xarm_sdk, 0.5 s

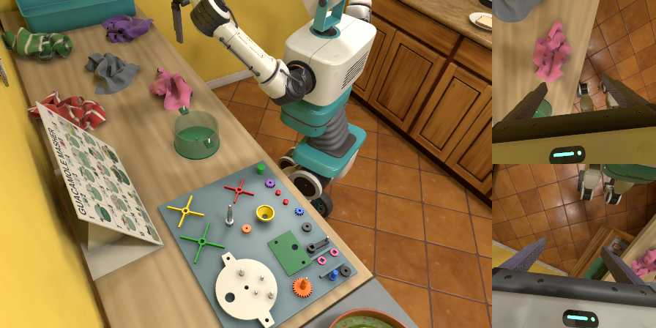R 381 -221 324, 0 0 -100, 0 100 0, 128. L 488 185 239, 0 0 -100, 0 -100 0, 128. Base. Camera -356 1046 893, 36 -55 -75, -80 -60 6
right.set_servo_cartesian([381.2, -221.0, 323.6, 179.8, 0.0, 179.9])
right.set_gripper_position(850)
left.set_servo_cartesian([488.1, 185.4, 239.3, -180.0, 0.0, 0.0])
left.set_gripper_position(850)
base.move(0.0, 0.0, 0.0)

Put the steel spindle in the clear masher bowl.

right.set_servo_cartesian([382.0, -220.0, 323.3, 179.8, -0.1, 179.9])
left.set_servo_cartesian([488.0, 187.2, 238.9, -180.0, 0.0, 0.0])
base.move(7.4, 0.4, 11.4)
